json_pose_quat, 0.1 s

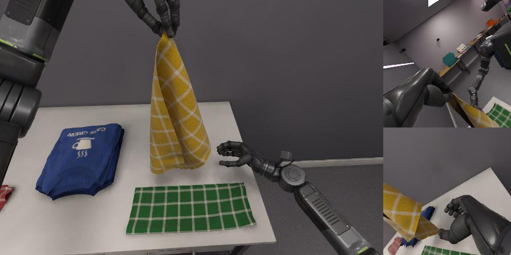R 439 -131 975, 3 98 -17, 100 -3 0, 44, tips 15 17 124, 21 76 125, 4 76 125, -13 77 122, -28 79 109. L 449 22 1377, -18 -47 -86, 31 81 -50, 0, tips 14 -37 125, 20 -52 126, 4 -48 126, -12 -47 122, -27 -49 109. Base. Head -3 45. Camera 74 -5 1484, 71 -4 -71, -5 -100 0
{"right": {"position": [0.439, -0.131, 0.975], "rotation": [0.447, -0.550, -0.533, -0.462], "gripper": 0.044, "thumb": [0.015, 0.017, 0.124], "index": [0.021, 0.076, 0.125], "middle": [0.004, 0.076, 0.125], "ring": [-0.013, 0.077, 0.122], "little": [-0.028, 0.079, 0.109]}, "left": {"position": [0.449, 0.022, 1.377], "rotation": [0.048, -0.176, -0.949, 0.256], "gripper": 0.000, "thumb": [0.014, -0.037, 0.125], "index": [0.020, -0.052, 0.126], "middle": [0.004, -0.048, 0.126], "ring": [-0.012, -0.047, 0.122], "little": [-0.027, -0.049, 0.109]}, "base": [0.000, 0.000, 0.000], "head": [-0.051, 0.781]}

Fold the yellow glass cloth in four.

{"right": {"position": [0.440, -0.131, 0.975]}, "left": {"position": [0.449, 0.021, 1.377], "rotation": [0.051, -0.181, -0.949, 0.253], "thumb": [0.017, -0.060, 0.117], "index": [0.020, -0.040, 0.122], "middle": [0.005, -0.042, 0.123], "ring": [-0.012, -0.048, 0.122]}}
